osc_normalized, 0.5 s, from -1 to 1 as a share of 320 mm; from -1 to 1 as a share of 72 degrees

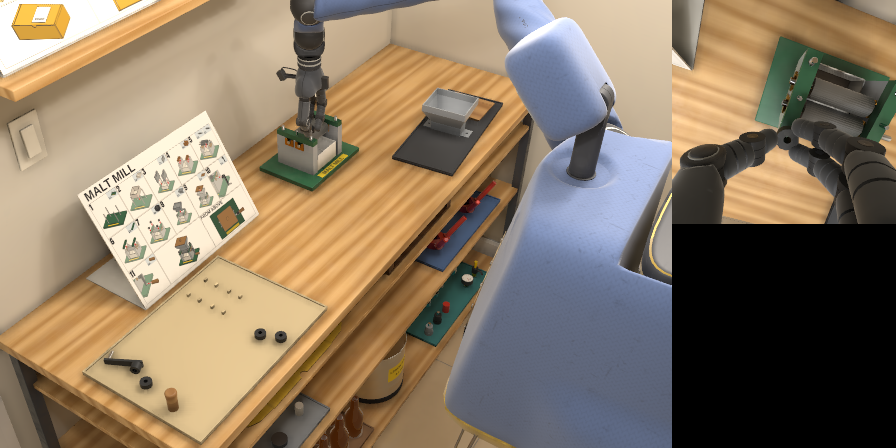R 860 -485 169, 0 0 -100, 24 -97 0, 12, tips 0 -18 176, 15 18 178, -15 16 178. Base. Camera -146 1031 1297, 41 -67 -63, -85 -53 1

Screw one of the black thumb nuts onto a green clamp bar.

[-0.003, -0.006, -0.033, 0.008, -0.002, 0.000, 1.00, 0.000, 0.000, 0.000, 0.000, 0.000, 0.000, 0.000, 0.000, 0.000, 0.000, 0.000, 0.000]
